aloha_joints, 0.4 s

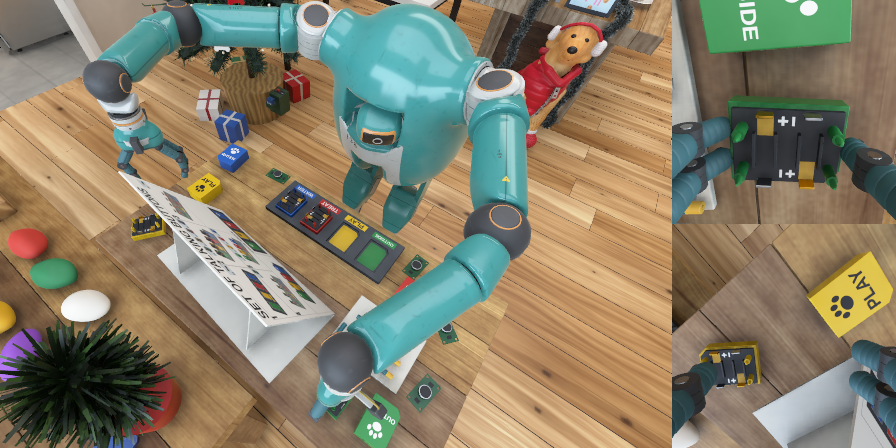R joints 90 73 -60 87 93 -94 -110, 547 -331 133, 1 1 -100, -81 59 0, 89, tips 0 -54 145, 12 53 147, -12 53 147. L joints 96 49 -77 49 -87 83 16, 648 283 35, 0 0 -100, 100 -8 0, 71, tips 0 46 146, 12 -42 147, -12 -42 147. Torso joints 437. Base. Camera 741 319 711, -48 -32 -82, -60 80 4
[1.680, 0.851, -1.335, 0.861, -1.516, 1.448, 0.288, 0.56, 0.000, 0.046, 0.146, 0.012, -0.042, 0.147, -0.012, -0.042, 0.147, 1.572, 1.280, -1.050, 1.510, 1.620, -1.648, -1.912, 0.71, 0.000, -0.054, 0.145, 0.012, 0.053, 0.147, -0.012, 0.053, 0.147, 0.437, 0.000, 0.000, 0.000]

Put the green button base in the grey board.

[1.726, 1.051, -1.330, 1.272, -1.477, 1.497, -0.026, 0.44, 0.000, 0.031, 0.145, 0.012, -0.030, 0.146, -0.012, -0.030, 0.146, 1.571, 1.280, -1.051, 1.509, 1.620, -1.647, -1.913, 0.71, 0.000, -0.053, 0.145, 0.012, 0.052, 0.147, -0.012, 0.052, 0.147, 0.437, 0.000, 0.000, 0.000]
